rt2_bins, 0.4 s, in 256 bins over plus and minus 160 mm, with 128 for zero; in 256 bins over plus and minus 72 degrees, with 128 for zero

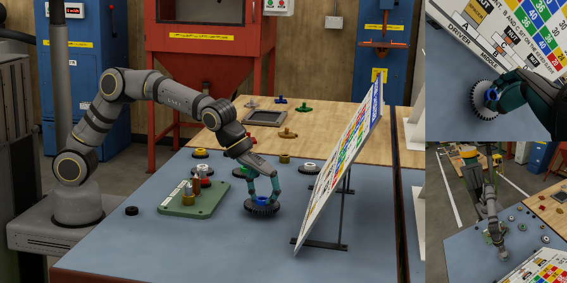R 595 -114 39, 0 1 -100, 98 -17 0, 23, tips 12 22 104, 21 57 105, 5 57 105. Base. Camera 818 -1370 558, -25 92 -29, 96 27 1

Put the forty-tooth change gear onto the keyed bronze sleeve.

0 72 139 164 128 128 126 229 128 128 128 128 128 128 128 128 128 128 128 128
